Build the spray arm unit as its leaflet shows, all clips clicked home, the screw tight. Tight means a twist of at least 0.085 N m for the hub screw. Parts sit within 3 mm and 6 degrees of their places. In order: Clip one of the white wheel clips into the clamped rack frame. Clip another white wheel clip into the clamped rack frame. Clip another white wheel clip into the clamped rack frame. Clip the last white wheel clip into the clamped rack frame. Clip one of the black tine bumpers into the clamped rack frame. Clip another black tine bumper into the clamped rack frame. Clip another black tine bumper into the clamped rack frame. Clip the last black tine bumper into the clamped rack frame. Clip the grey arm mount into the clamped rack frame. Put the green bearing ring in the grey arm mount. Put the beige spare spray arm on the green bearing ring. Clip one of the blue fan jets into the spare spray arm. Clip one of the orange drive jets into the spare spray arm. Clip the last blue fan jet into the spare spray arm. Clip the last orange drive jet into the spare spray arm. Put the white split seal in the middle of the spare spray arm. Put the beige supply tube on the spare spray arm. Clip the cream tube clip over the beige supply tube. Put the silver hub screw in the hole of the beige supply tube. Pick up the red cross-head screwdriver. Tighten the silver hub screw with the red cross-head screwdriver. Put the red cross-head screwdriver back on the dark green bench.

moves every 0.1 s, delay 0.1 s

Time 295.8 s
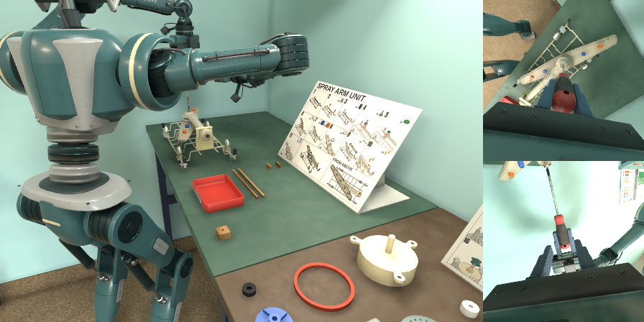C525 R468544540416504554446500416042e530519440 L450546553500600500557500582031e378480532

L500500500
hold
L500501500
L500503500
L500504500
L500504500500502500500
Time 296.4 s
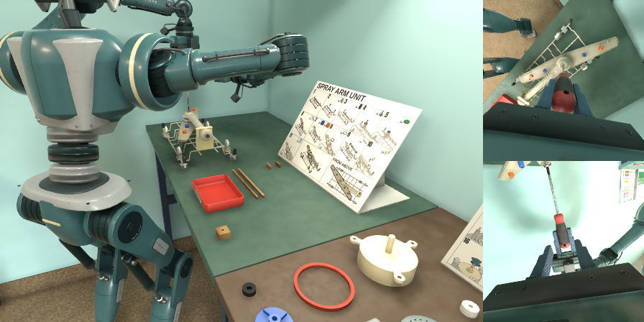C525 R468544540416504554446500416042e530519440 L450547553500600500556500583031e378480532

L500503500500515500500
L500503500500530500500
L500504500499544500500
L500504500499553500500
L500504500499558500500
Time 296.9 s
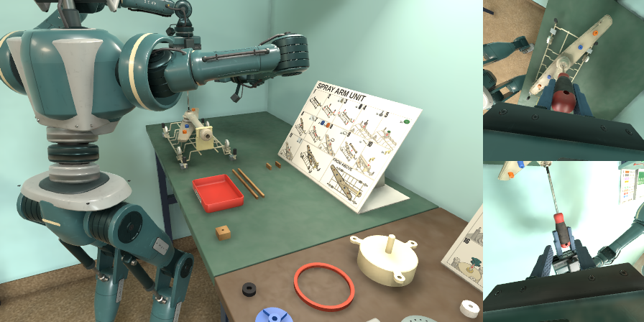C525 R468544540416504554446500416042e530519440 L450547553500600500592499539031e377483536

L500504500499558500500e498511510
L500504500499558500500e498510509
L501504500499558501500
L501504500499559501500
L500504500499559500500
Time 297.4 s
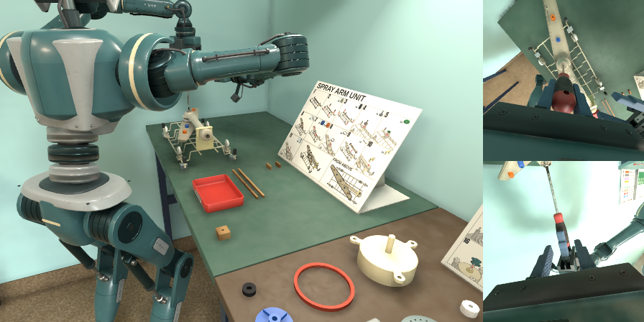C525 R468544540416504554446500416042e530519440 L450547552500600501586500449031e376487540

L500504500499559500500
L500504500499558500500
L500504500499557500500e499510507
L500504500499558500500e499509506
L500504500499558501500e500511506
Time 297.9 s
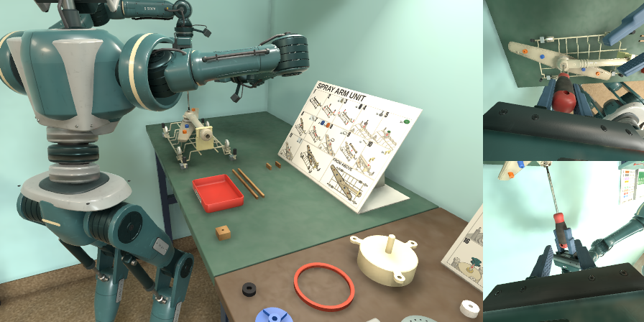C525 R468544540416504554446500416042e530519440 L450547552501600501499501400031e375493544

L500504500499559501500e500511506
L500504501499559501500e500511506
L500504501499558500500e500511506
L500504501499558500500e500512506
L500504501499559501500e500510504
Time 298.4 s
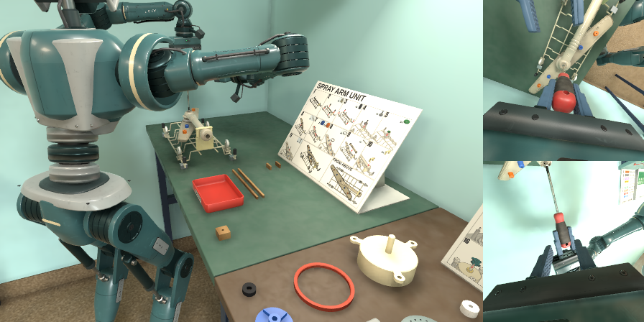C525 R468544540416504554446500416042e530519440 L450547552500600501408501460031e375499547

L500504500499558501500e501509504
L500504500499557500500e500509504
L500504501499550500500
L501504501499541500500
L501504500500524500500
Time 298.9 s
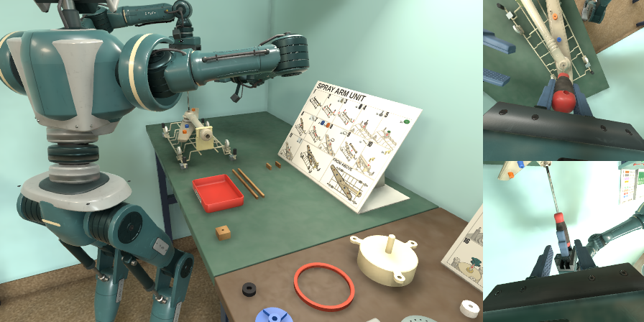C525 R468544540416504554446500416042e530519440 L450547552500600500410500543031e375502549

hold
L500504500500502500500
hold
hold
L501502501500496500500
L501500501500493500500
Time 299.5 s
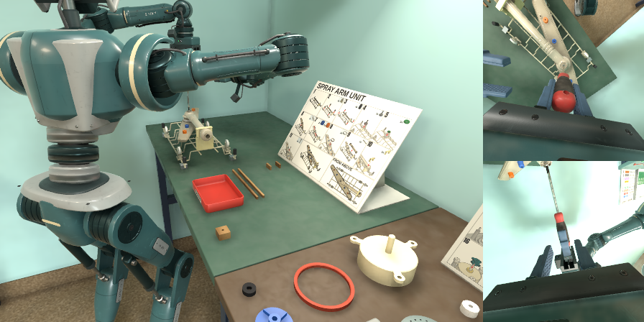C525 R468544540416504554446500416042e530519440 L450547552500600501417500555031e375503549

L501498500500493500500
L500497500500491500500
L500497500500476499500
L500498500501459499500
L500499500501449500500
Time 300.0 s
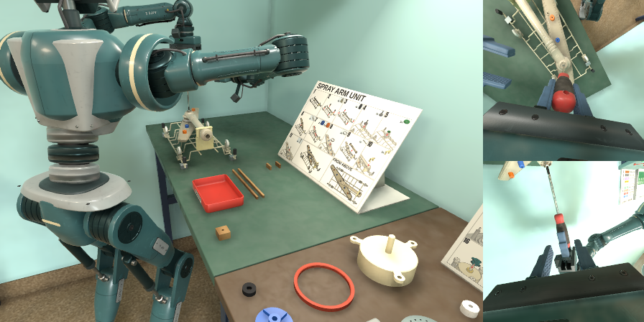C525 R468544540416504554446500416042e530519440 L450546552500600500407500536031e376502548

L500500500501447500500
L500500500501448499500e499489496
L500500500501447499500
L500499500500447500500
L500500500500448500500
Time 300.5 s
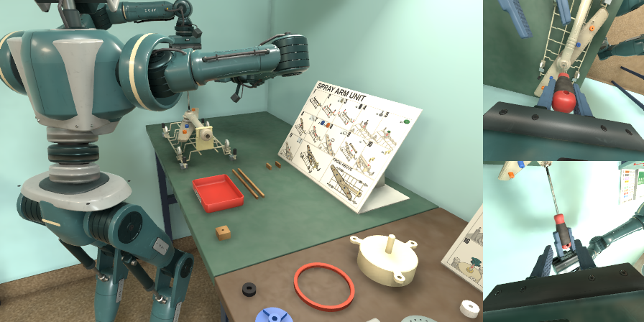C525 R468544540416504554446500416042e530519440 L450546552500600501422501437031e375497546

L500500500501448500500
L500500499501447499500
L500499500501447499500
L500500500501447500500e500489493
L500500500501447500500
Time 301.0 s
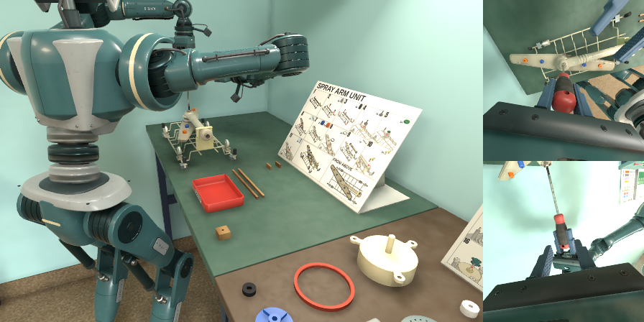C525 R468544540416504554446500416042e530519440 L450546553501600500506500400031e375493544

L500500500501448500500
L500499500501448500500
L500500501500447500500
L500499501501447499500
L500500500501448500500e501488490
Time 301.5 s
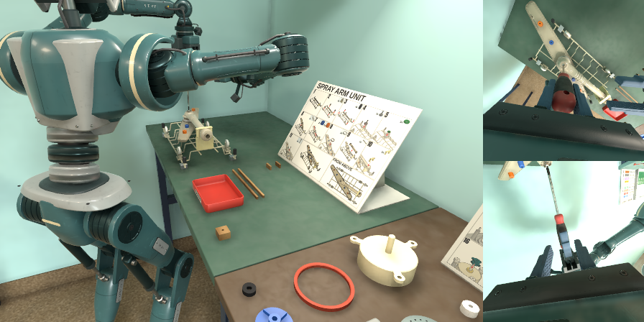C525 R468544540416504554446500416042e530519440 L451546553500600500585500448031e376488541

L500499499501447500500
L500499500501447500500
L499500500500448500500
L499500500500447500500
L500500500501447500500
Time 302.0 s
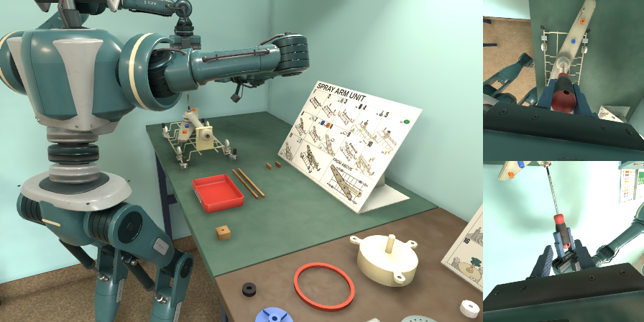C525 R468544540416504554446500416042e530519440 L450546553500600500595500531031e377483536

L500499500501451500500
L500499500500469500500
L500500500500488500500
hold
hold
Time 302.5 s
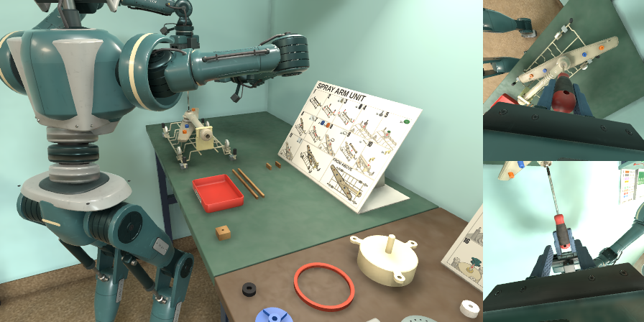C525 R468544540416504554446500416042e530519440 L450546553500600500555500584031e378480533

L499501500
L499502500
L499504501
L499504500500503500500
L499503500500515500500
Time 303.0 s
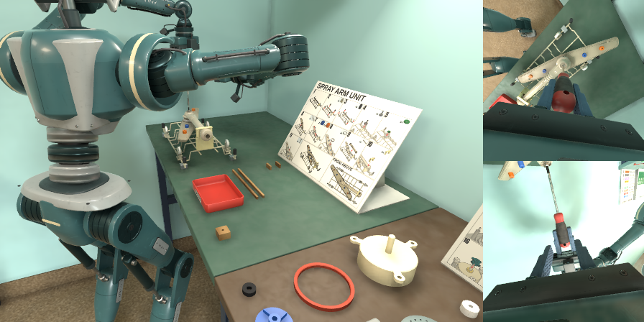C525 R468544540416504554446500416042e530519440 L450547553501600500556499583031e378480533

L500503500500530500500e499505505
L500503500499544501500
L500504500499554501500
L500504500499558501500
L500504500499558501500
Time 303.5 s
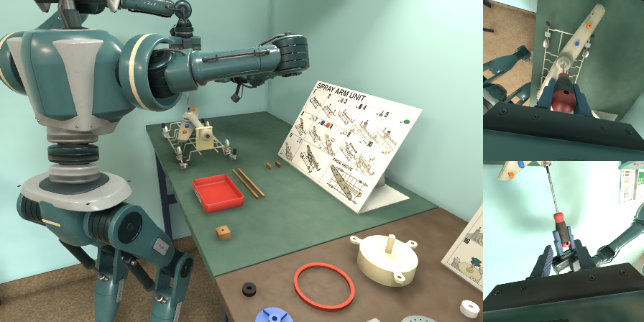C525 R468544540416504554446500416042e530519440 L450547552500600501598499519031e376485537

L500504500499558501500e497511510
L500504500499558500500e497510509
L500504500499559500500e498511509
L500504500499559501500
L500504500499559501500
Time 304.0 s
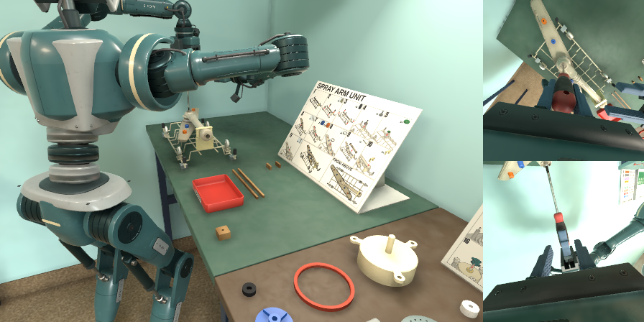C525 R468544540416504554446500416042e530519440 L450547552500600501566500425031e375490542

L500504500499558501500
L499504500499558500500
L499504500499558500500
L500504501499558501500e500509505
L500504501499558501500
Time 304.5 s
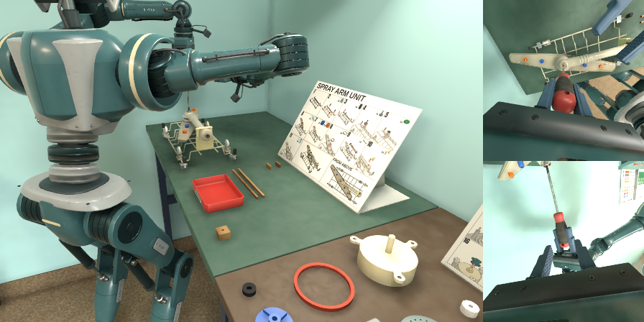C525 R468544540416504554446500416042e530519440 L450547552501600501478501402031e374495545

L500504500499558501500
L500504500499559501500
L500504500499558501500
L500504501499558501500
L500504501499558501500
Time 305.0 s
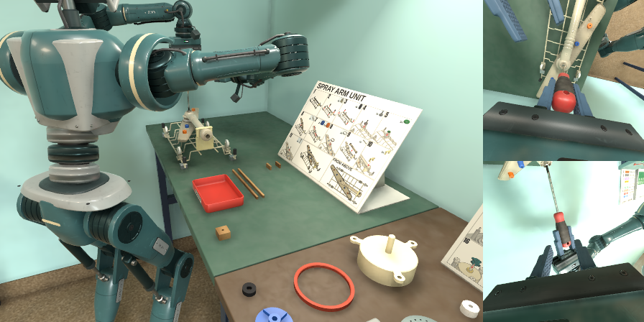C525 R468544540416504554446500416042e530519440 L450547552500600501405501470031e375500548

L500504501499557501500e500507503
L500504500499550500500e500506503
L500504500499540500500e500505502
L500504500500524500500
hold
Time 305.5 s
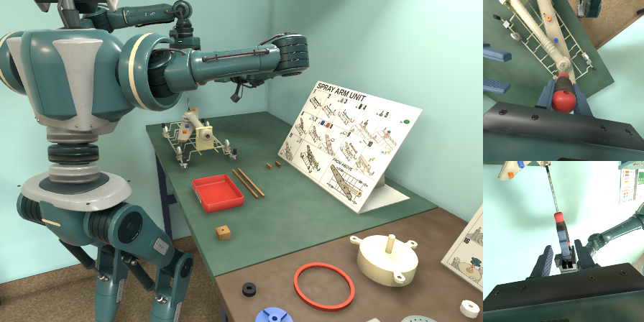C525 R468544540416504554446500416042e530519440 L450547552501600500415500553031e375503549

hold
hold
L500502501500496500500
L500500501500493500500
L500498500500493500500
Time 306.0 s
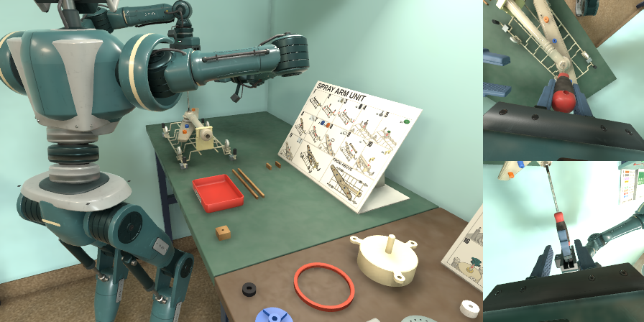C525 R468544540416504554446500416042e530519440 L450547552501600500415500552031e375503549

L500497500500491500500
L500497500500476500500
L500499500500459500500
L501499500501449500500
L500500500501447500500
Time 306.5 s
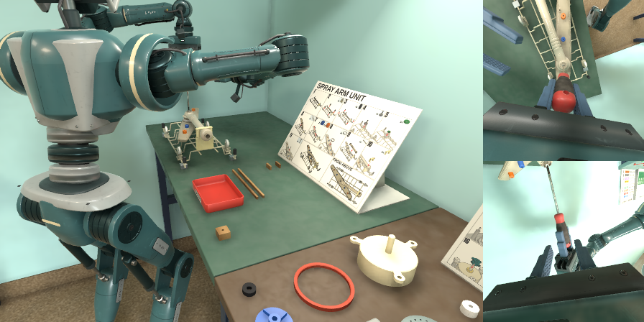C525 R468544540416504554446500416042e530519440 L450547553500600500400500510031e375501548

L500500499501447499500
L500500500501447499500
L500499500501447500500e500489495
L500500500500447500500
L500499500501447499500
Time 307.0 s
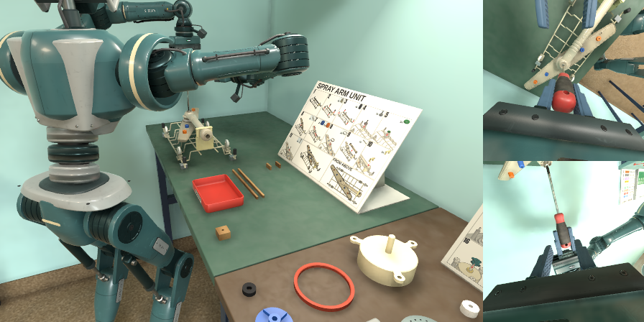C525 R468544540416504554446500416042e530519440 L450547552500600500435500424031e375498547

L500500500501448499500
L500499500501447500500
L500500500500447500500
L500500500501448500500e501489493
L500500501501447500500
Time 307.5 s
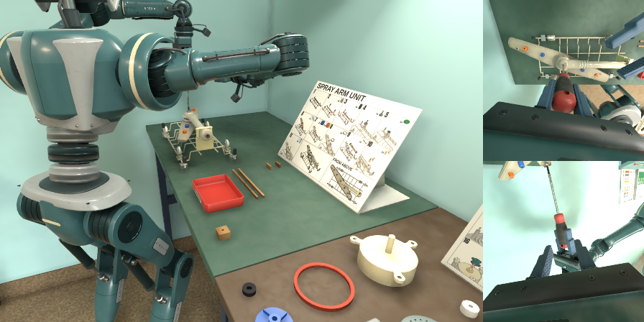C525 R468544540416504554446500416042e530519440 L450547552500600500525500403031e375493544

L500499500501447500500
L500500500501448499500
L500500500501448499500
L500500500500447500500e502489490
L500499500500447500500
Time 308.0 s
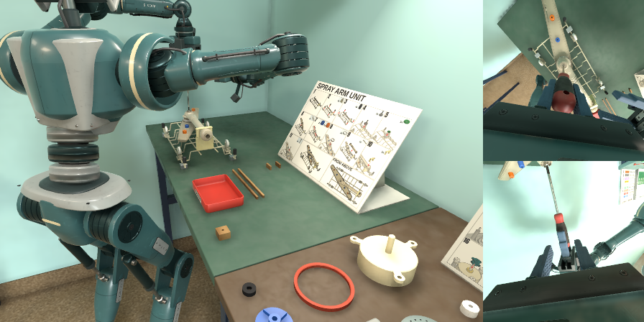C525 R468544540416504554446500416042e530519440 L450547552501600500594500465031e375488541

L500499500501447500500
L500499500501447500500
L499500500501447500500
L500500501500448500500
L500499500500451500500
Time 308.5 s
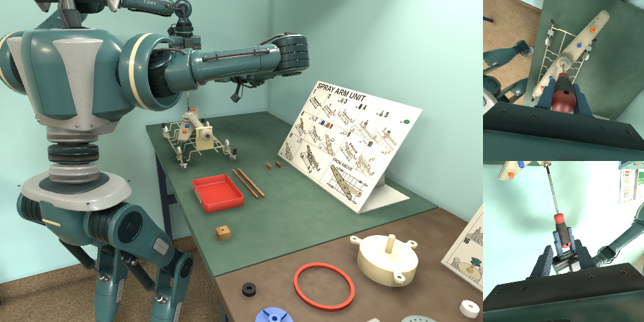C525 R468544540416504554446500416042e530519440 L450547553500600500576500564031e377482535

L500499500500468500500
hold
hold
hold
L500501500
L499503501
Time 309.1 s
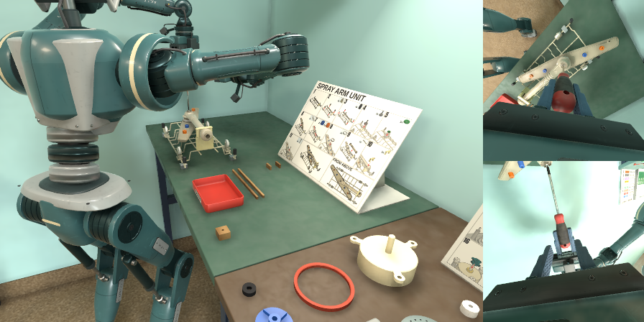C525 R468544540416504554446500416042e530519440 L450547553500600500556500583031e378480533

L499504501
L500505500500502500500
L500504500500515501500
L500503500500530501500
L500504500500544500500e497507508
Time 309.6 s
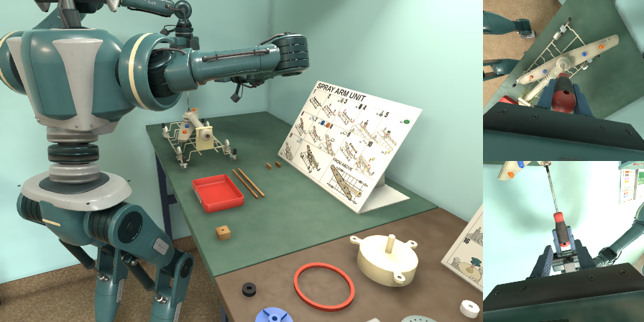C525 R468544540416504554446500416042e530519440 L450548553501600500562499578031e378481534

L499504500499553500500e497509509
L500504500499557501500
L500504500499559501500
L500504500499559501500
L499504500499558500500
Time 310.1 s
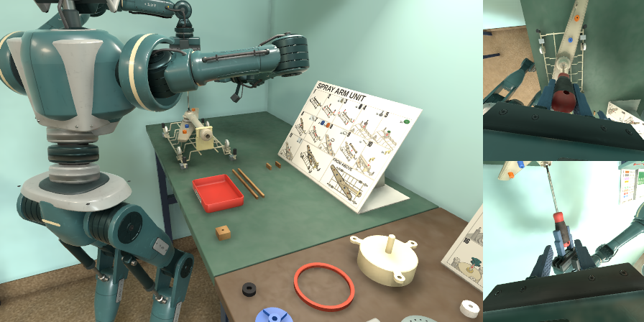C525 R468544540416504554446500416042e530519440 L450548553500600500600500497031e376486539

L499504500499558500500
L500504500499558501500
L500504500499558501500e500510507
L500504500499559501500e500509506
L500504500499559500500e499510507
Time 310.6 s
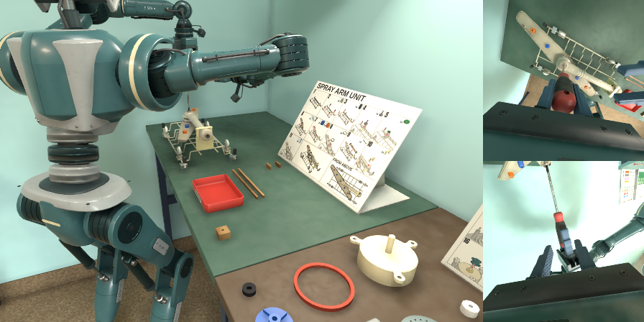C525 R468544540416504554446500416042e530519440 L450548553500600500549500413031e375492543

L500504500499559501500
L500504500499557501500
L500504500499558500500
L499504501499558500500
L499504501499559500500
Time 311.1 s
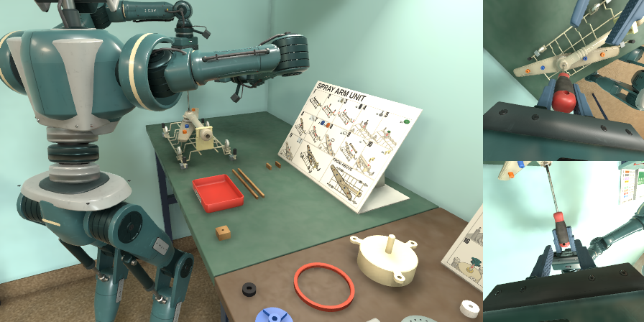C525 R468544540416504554446500416042e530519440 L450548552501600500440501420031e375498547

L500504500499558501500e500508503
L500504500499558501500
L500504500500558501500
L500504501499557501500
L500504501499550501500
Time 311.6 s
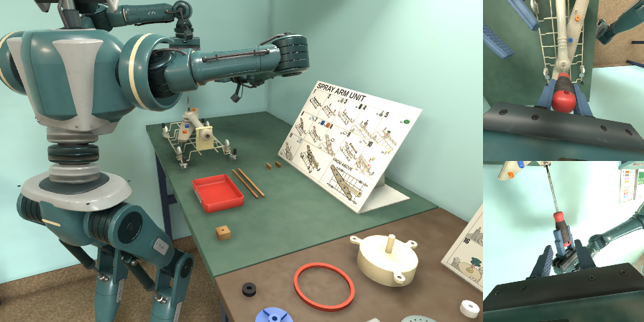C525 R468544540416504554446500416042e530519440 L450548552501600501401501511031e375502549

L500504500499540501500
L500504500500524500500
hold
hold
hold
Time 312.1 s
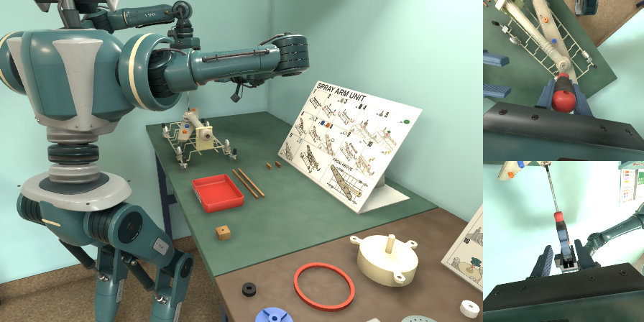C525 R468544540416504554446500416042e530519440 L450548553501600500417500555031e375504549

L500502500500497500500
L500500500500493500500
L500498500500493500500
L500497500500491500500
L500497500501476500500
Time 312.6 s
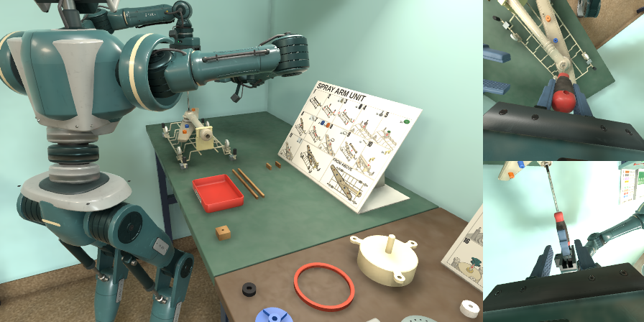C525 R468544540416504554446500416042e530519440 L450548553501600500413501549031e375504549

L500499500501458500500e500492497
L500500500501449500500
L500499500500448500500
L501499500500447499500
L500500500501447499500e499490496
